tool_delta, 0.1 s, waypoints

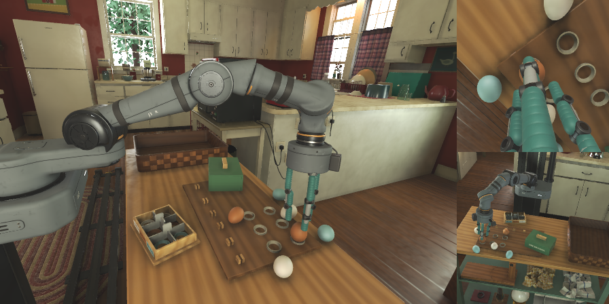R 200 357 485, 0 99 -11, -86 -6 -50, 46. Base. Camera 434, 1 35 94, 100 -4 0

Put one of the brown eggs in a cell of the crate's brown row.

R501500510499500501494 B500500500
